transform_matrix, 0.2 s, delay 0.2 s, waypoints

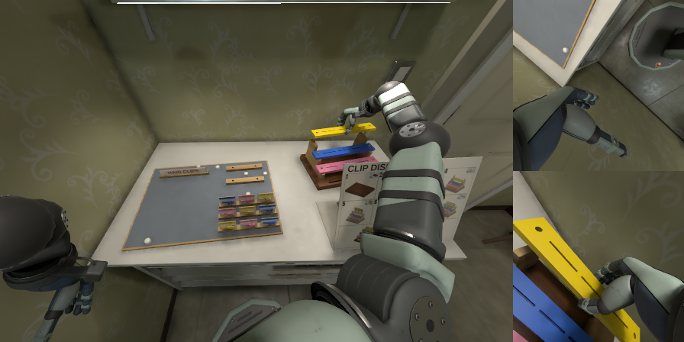R 536 -654 188, 1 2 -100, 98 -21 1, 40, tips 15 12 105, 18 64 106, 3 64 106, -11 76 102. L 265 248 226, -71 44 -55, -62 0 79, 81, tips 13 10 103, 18 -89 104, 3 -90 105, -11 -90 102. Base. Head -26 47. Camera 126 -37 606, 61 -29 -73, -43 -90 0
right matrix: 0.207 0.978 0.011 0.536 0.978 -0.207 0.019 -0.654 0.021 0.006 -1.000 0.188; gripper: 0.040; thumb: 0.015 0.012 0.105; index: 0.018 0.064 0.106; middle: 0.003 0.064 0.106; ring: -0.011 0.076 0.102
left matrix: -0.347 -0.617 -0.706 0.265 -0.896 -0.004 0.444 0.248 -0.277 0.787 -0.552 0.226; gripper: 0.081; thumb: 0.013 0.010 0.103; index: 0.018 -0.089 0.104; middle: 0.003 -0.090 0.105; ring: -0.011 -0.090 0.102
base: 0.000 0.000 0.000
head: -0.449 0.821

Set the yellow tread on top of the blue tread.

right matrix: 0.212 0.977 0.008 0.538 0.977 -0.213 0.019 -0.654 0.020 0.003 -1.000 0.169; gripper: 0.026; thumb: 0.014 0.022 0.104; index: 0.018 0.060 0.106; middle: 0.003 0.057 0.105
left matrix: -0.347 -0.620 -0.704 0.265 -0.896 -0.004 0.445 0.248 -0.278 0.785 -0.554 0.226
